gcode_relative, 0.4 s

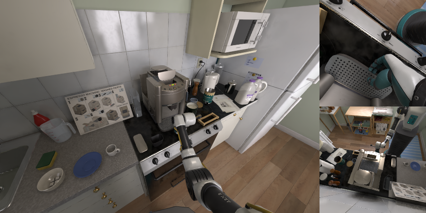R 632 -269 949, 86 20 -47, -46 -11 -88, 18, tips 15 31 124, 24 64 126, 6 64 126, -10 40 66, -21 39 59. Base. Camera 88 -37 1576, 79 -14 -60, -18 -98 -1

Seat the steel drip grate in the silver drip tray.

G91 G1 X0.0 Y-0.4 Z5.7 A0.0 B0.0 C0.0 S17.1
